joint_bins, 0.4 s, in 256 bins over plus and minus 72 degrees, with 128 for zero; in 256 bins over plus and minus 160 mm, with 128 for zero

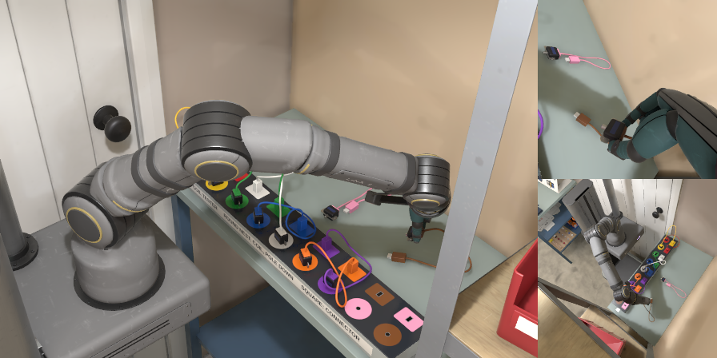R joints 67 41 37 83 12 48 -77, 498 -257 987, -1 -4 -100, 88 47 -2, 12, tips 13 21 105, 13 55 105, 5 37 57. Torso joints 583. Base. Camera -251 -778 1838, 48 59 -65, 78 -62 1

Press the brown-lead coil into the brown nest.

149 116 140 153 134 98 102 0 128 128 128 128 128 128 128 128 128 128 128 128 128
